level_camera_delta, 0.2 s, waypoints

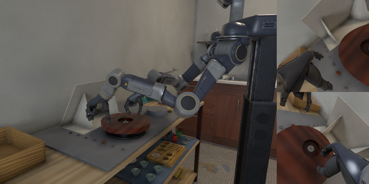R -22 349 1109, -1 100 0, -100 -1 8, 37, tips 15 21 124, 23 73 125, 6 73 125, -10 41 62, -21 39 57. L -178 319 894, 0 100 0, 85 0 -53, 92, tips 15 7 124, 24 -101 126, 6 -101 125, -10 -40 66, -22 -39 60. Base. Camera 455, 0 20 98, 100 -1 0

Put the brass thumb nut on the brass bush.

R542501550501525499502t500500500i500502500m499500500r500500501l500500502 L500500501500500500501t500500500i500500500m500500500r500499500l501500499 B500500500
